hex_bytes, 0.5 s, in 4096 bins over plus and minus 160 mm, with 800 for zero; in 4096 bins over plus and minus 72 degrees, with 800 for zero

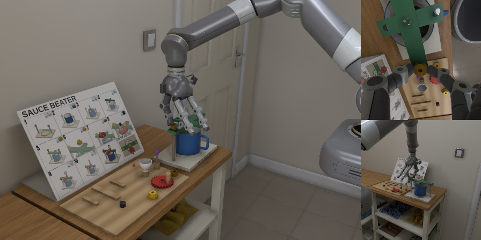R -6 496 1194, 0 100 0, 67 0 -74, 24, tips 0 -26 176, 30 124 158, 0 22 178, -30 121 161. Camera 669, 1 38 93, 100 -3 0

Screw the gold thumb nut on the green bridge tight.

7F17FC8017FF7FDCCBF3B8008457E580076A86A80077E7C880073D890
